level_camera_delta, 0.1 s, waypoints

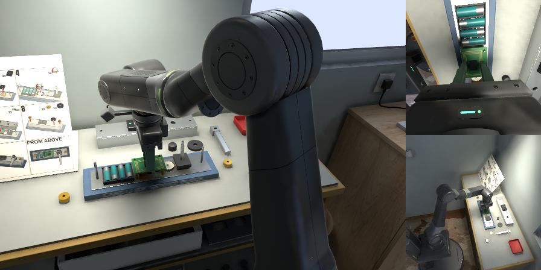R -100 518 609, 0 100 0, -31 0 95, 32. Base. Camera 587, 4 58 82, 100 -7 0

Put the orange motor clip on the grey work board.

R500499500500500499468 B500500500
